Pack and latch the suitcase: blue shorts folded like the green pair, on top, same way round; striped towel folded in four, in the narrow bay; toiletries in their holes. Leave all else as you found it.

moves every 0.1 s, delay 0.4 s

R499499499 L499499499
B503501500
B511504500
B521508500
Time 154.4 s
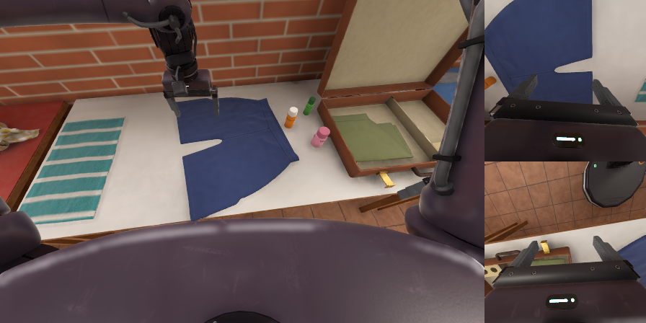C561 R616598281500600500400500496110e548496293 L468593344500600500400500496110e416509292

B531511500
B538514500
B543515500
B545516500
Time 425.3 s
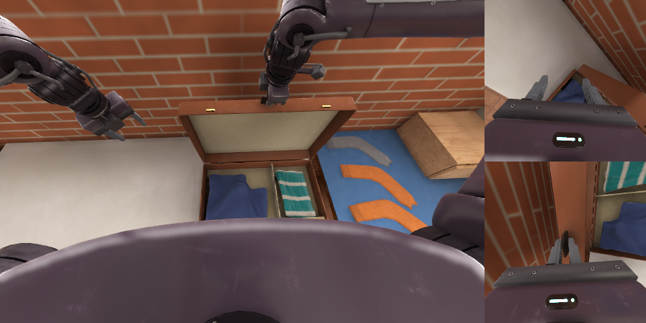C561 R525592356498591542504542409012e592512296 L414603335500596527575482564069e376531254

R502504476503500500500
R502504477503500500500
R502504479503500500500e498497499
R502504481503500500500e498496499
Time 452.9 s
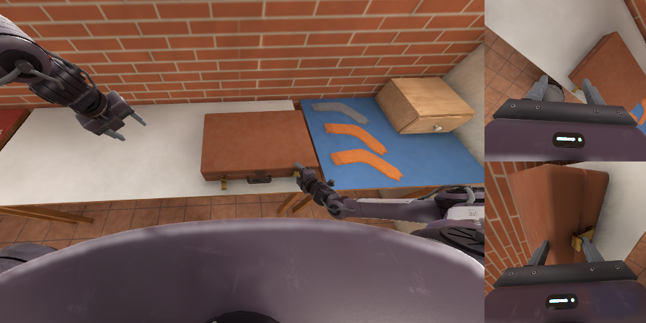C561 R571688342479557579514582445065e620583266 L414602335500596527575482564069e376531255

hold
hold
hold
R500501499498500499490
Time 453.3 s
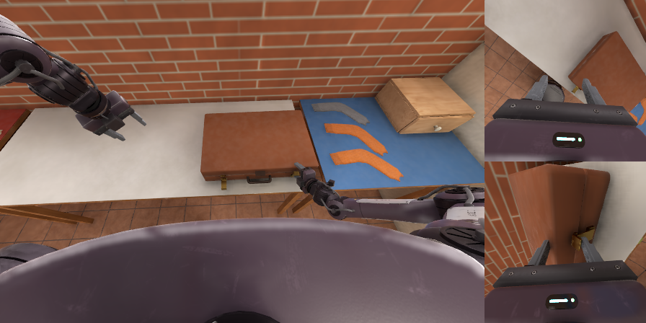C561 R571687342479556580514583446062e620584266 L414602335500596527575483564069e376531255

hold
hold
hold
hold
hold
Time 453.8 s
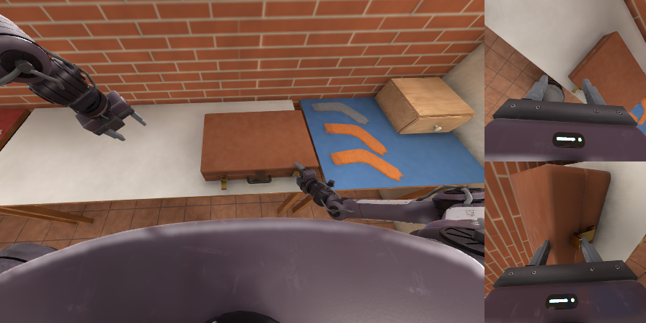C561 R571687342479555580514583446061e619584266 L414602335500596527575483564069e376531255

hold
hold
hold
R500501498497500499517
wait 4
R500499500
hold
hold
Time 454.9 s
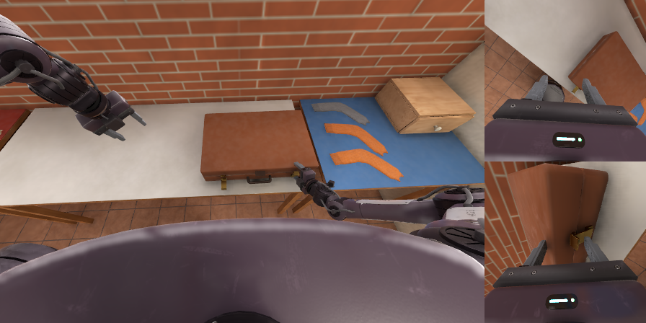C561 R571688341479557579514582445078e619584266 L414602335500596527575483564069e376531255

R504491491
R506484482501500500503
R502486473e509488492
R492492469503499501500
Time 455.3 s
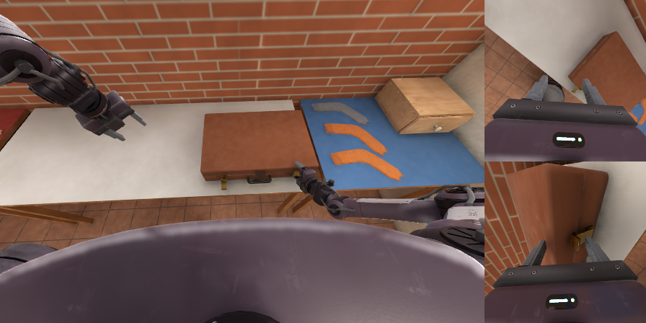C561 R571688342479558579515582444078e620583266 L414602335500596527575483564069e376531254

R476499471505498501500
R460505473505497502500
R453507478505497502500
R453507483504498501500
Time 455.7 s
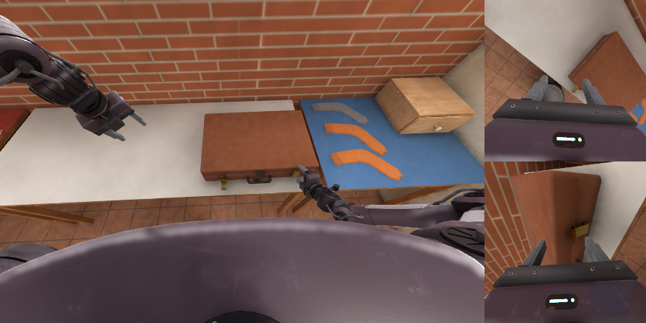C561 R571683332478556580514583446078e623580263 L414602335500596527575483564069e375531255

R455506486503499501500e476529505
R455504487503500501500e474528505
R455504488503500501500e471528503
R454504489503499501500e470527501
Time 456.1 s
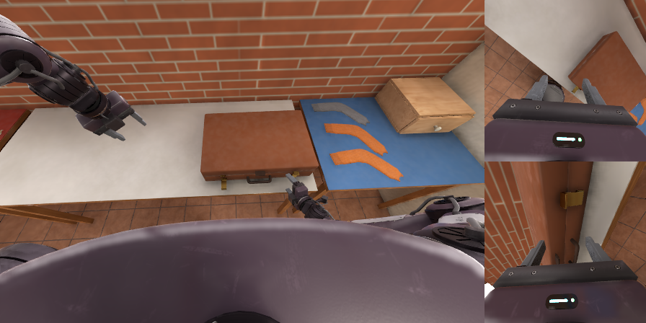C561 R552685322474550583515587452081e616591263 L414602335500596527575483564069e376531255

R454504490503499501500e468526499
R453504492503500501500e465525498
R453505494503500501500e463523498
R454505495e462520497
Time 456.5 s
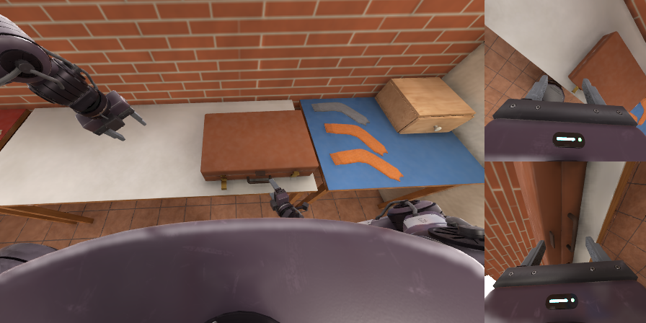C561 R535687317473547584514588456081e607601264 L414602335500596527575482564069e376531255

R455505498503500501500e461518497
R455506500503500501500e458516496
R455507501503499501500
R456507501503499501500
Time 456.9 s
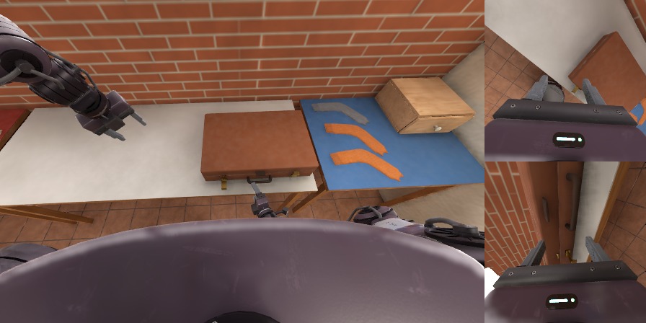C561 R514689315472542586513591460081e592612263 L414602335500596527575482564069e376531255

R460506502503500501500
R466505502502500501500
R475504502
R483503502501500500500
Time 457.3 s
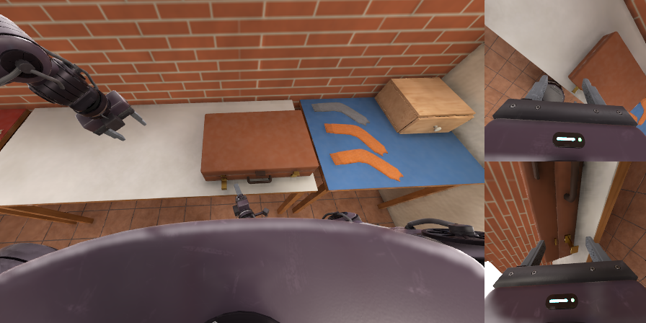C561 R492693315471537588512593465081e569620260 L415602335500596527575482564069e376531255

R492501501
hold
hold
hold
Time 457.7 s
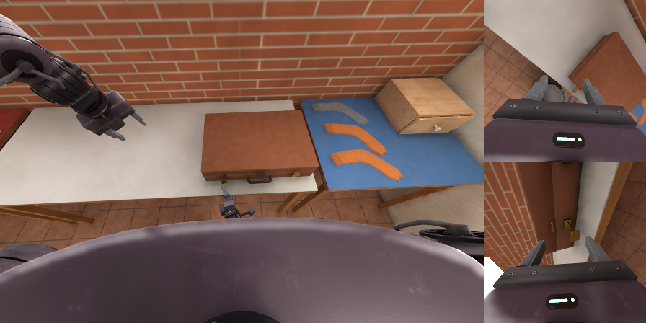C561 R480695317471535589511594467081e555621256 L415602335500596527575482564069e377531255

hold
hold
hold
hold
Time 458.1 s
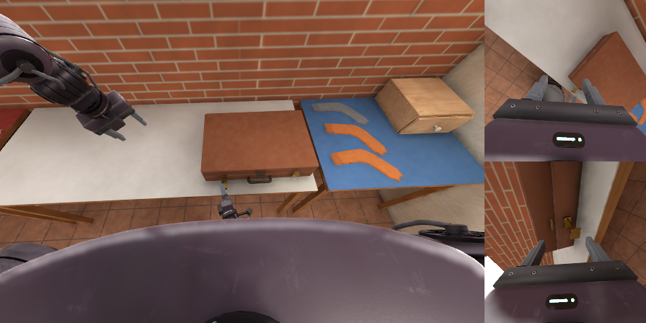C561 R479695317471535589511594467081e554621256 L415602335500596527575482564069e376531255

R502500499
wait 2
R501500501
R500501503
R500502506
R500503508
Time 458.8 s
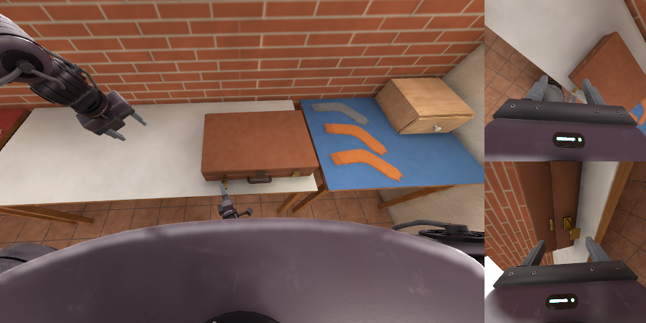C561 R479695317471535589511594467081e554621256 L415602335500596527575482564069e376531255

R500503509
R501502509
R501501509
R501500509
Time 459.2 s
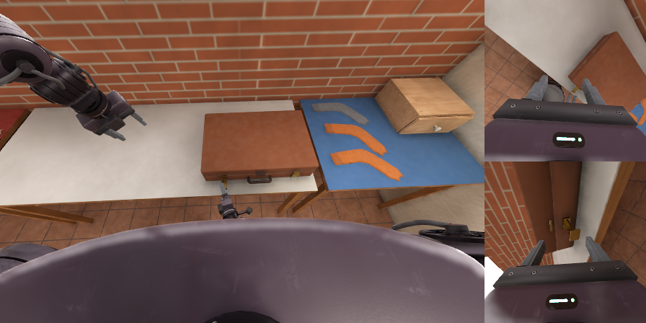C561 R479696318471535589511594467081e553621256 L415602335500596527575482564069e376531255

R500500508
R500500506
R500499504
R501499503
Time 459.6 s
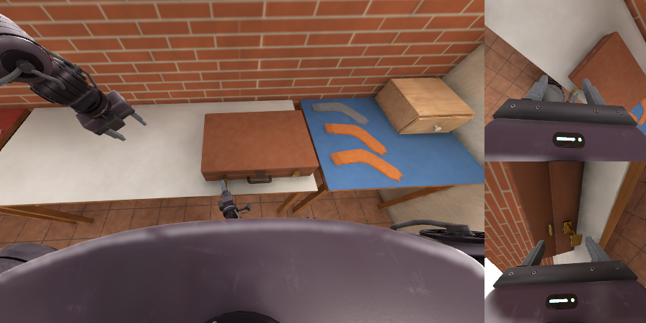C561 R479697323471534589511594467081e552621257 L415602335500596527575482564069e376531255

R501497502
R501495501
R501492501e505498508
R501491501
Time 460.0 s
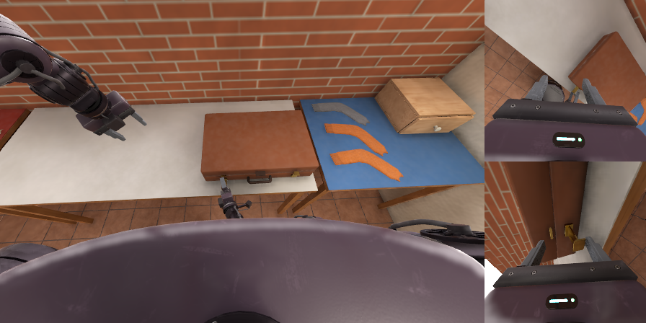C561 R478698326471535589511594467081e551621258 L415602335500596527575482564069e376531255

R501491501
R501490500
R501490500
R501491501499500500500
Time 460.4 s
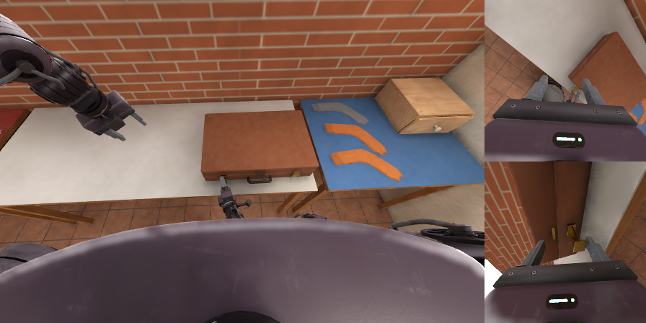C561 R478695327471535589511594467081e553620261 L415602335500596527575482564069e376531255

R500491503498500500500
R500491504498500500500
R501493505498500499500
R500494505497500499497
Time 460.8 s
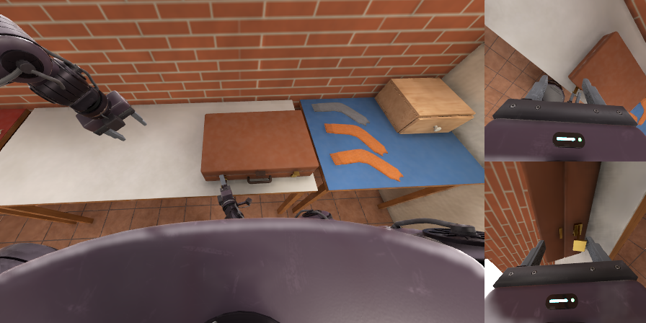C561 R478692327471535589511594467081e557620263 L415603335500596527575482564069e376531255

R500495506496500499500
R500495506495500499496
R501496506495500498500
R501498506495500498500
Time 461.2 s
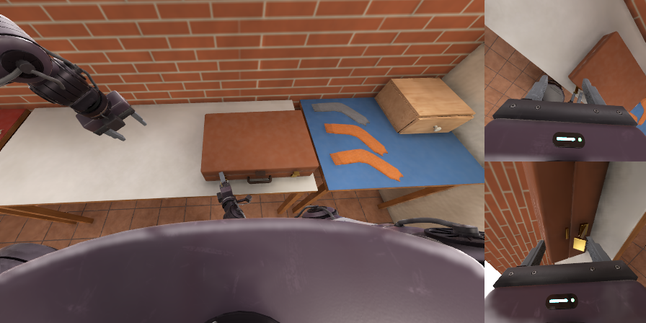C561 R478689329471538588512592464081e559619265 L415602335500596527575482564069e376531255

R500499507494500498497
R500499507493500498495
R500500505494500498500
R501500504495500499500
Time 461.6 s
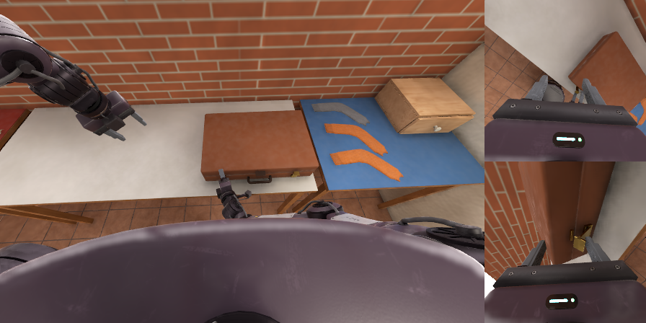C561 R478687332472545585514589457077e563618268 L415602335500596527575482564069e376531255

R500500503496500499500
R501500502497500499500
hold
hold
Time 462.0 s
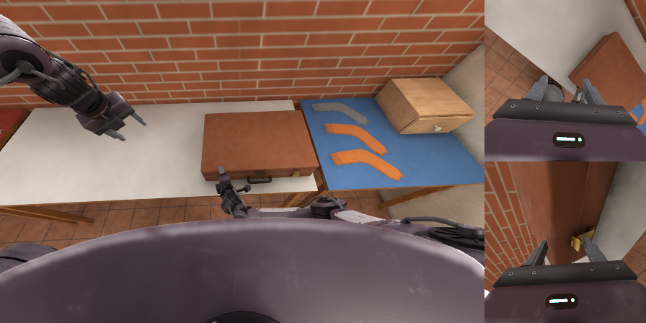C561 R477688335474554580517584448072e565616271 L415602335500596527575482564069e376531255

hold
R501499499500500500494
hold
hold
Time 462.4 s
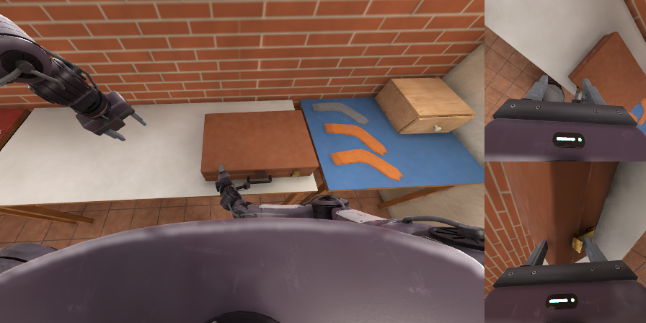C561 R477688336475558578518582445072e566616271 L415602335500596527575482564069e376531255

hold
R501498501501500500496
hold
R501499501500500500496
R501499501500500500490
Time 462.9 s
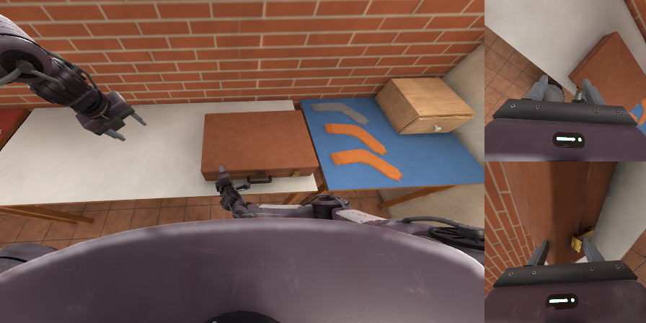C561 R477688336475558577518582445066e566616271 L415602335500596527575482564069e376531255

hold
R501499500
hold
hold
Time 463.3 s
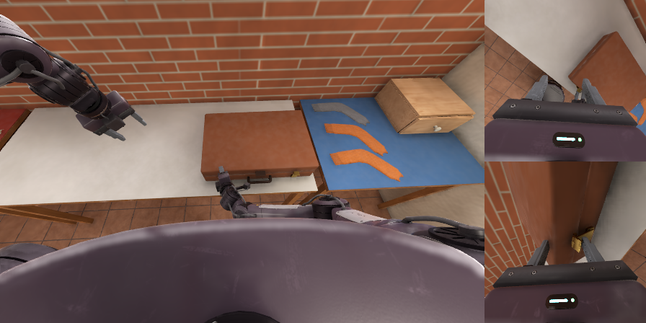C561 R477688336474557578518582445064e566616271 L415602335500596527575482564069e376531255

R501499500499500499490
hold
R501500500498500499490
R501500500498500499490
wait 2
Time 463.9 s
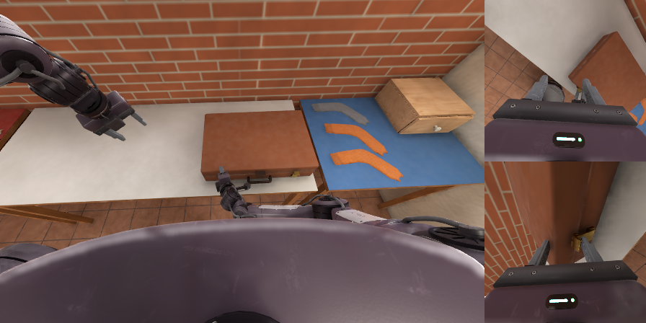C561 R477687336474556579517583447062e565616271 L415602335500596527575482564069e376531255

hold
hold
R501499499500500500500
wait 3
R501499500499500499519
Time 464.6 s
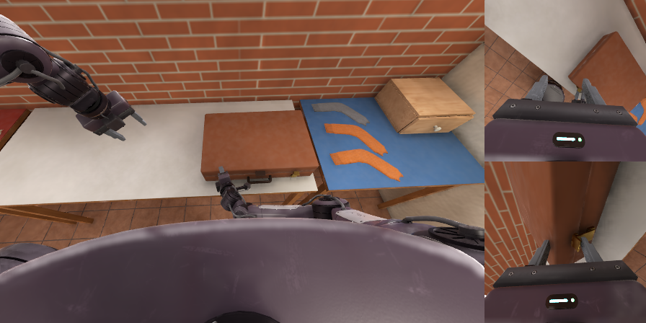C561 R477687336473556579517583447061e565616271 L415602335500596527575482564069e376531255

hold
hold
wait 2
R501500498499500500500
hold
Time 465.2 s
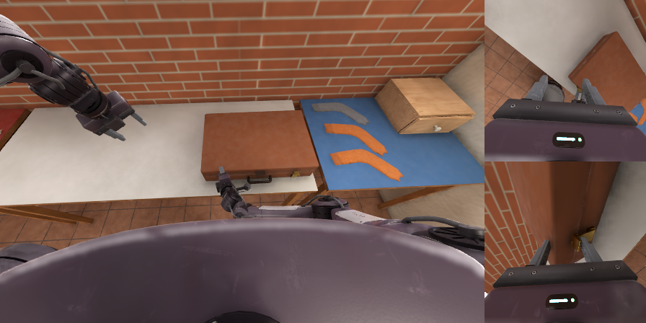C561 R477687336473554579517584448061e565616271 L415602335500596527575482564069e376531255

hold
hold
hold
R503495493498500499503
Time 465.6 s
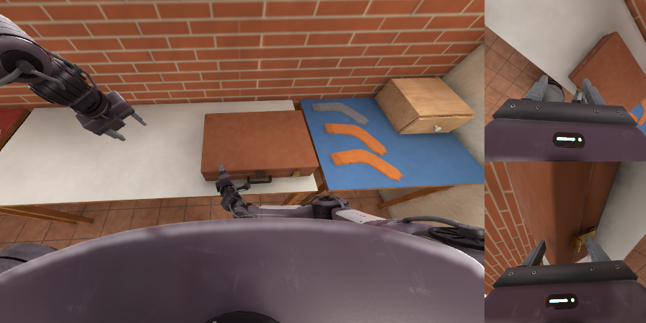C561 R477687336473556579517583447079e566616271 L415603335500596527575482564069e376531255

R505490486498500499505
R508485479
R511481475499500500506
R514480474498498499500
R516480475497497498500
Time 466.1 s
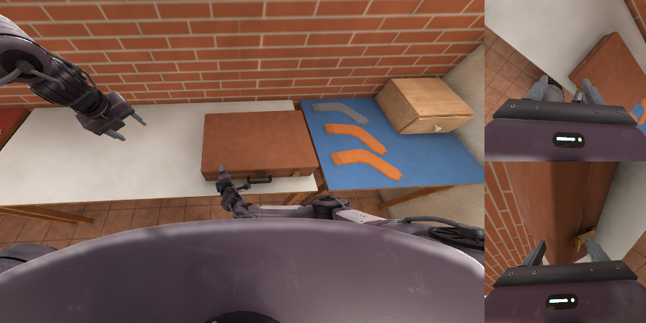C561 R478687335474557578518582446079e567616271 L415602335500596527575482564069e376531255

R519481477496497498500
R521482479496497499500
R524482479497497499500
R526482479497497498503e529487500
